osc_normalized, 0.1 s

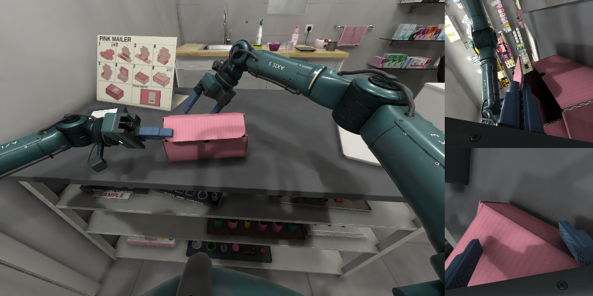R 608 2 86, 6 62 -78, 51 -69 -51, 100. L 454 79 110, -10 -99 -5, 55 -1 -83, 2. Camera 114 -11 331, 77 -10 -63, -12 -99 0

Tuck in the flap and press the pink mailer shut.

[0.000, 0.001, -0.011, 0.000, 0.000, 0.000, -0.81, -0.018, -0.001, -0.005, 0.000, 0.113, -0.004, 1.00]
